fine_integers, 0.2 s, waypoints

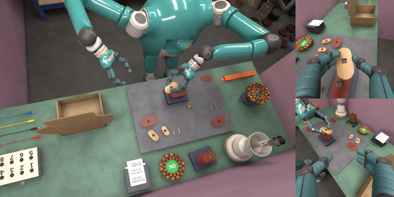R 347 -352 262, 54 54 -65, 76 -64 11, 59, tips 0 -39 145, 12 37 147, -12 38 146. L 405 -123 168, 33 -70 -63, -94 -30 -17, 30, tips 0 26 146, 12 -18 145, -12 -26 147. Base. Camera 742 -404 1062, -31 15 -94, 23 97 8
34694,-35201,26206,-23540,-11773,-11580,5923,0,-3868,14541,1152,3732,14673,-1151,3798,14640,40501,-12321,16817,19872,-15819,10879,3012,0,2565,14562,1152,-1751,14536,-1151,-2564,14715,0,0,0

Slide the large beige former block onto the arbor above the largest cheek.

34680,-35214,26198,-23544,-11776,-11566,5926,0,-3858,14545,1152,3689,14684,-1151,3803,14682,40559,-10253,16834,18216,-17117,10189,1539,0,2076,14370,1152,-1728,14520,-1152,-1558,14480,10,-18,0
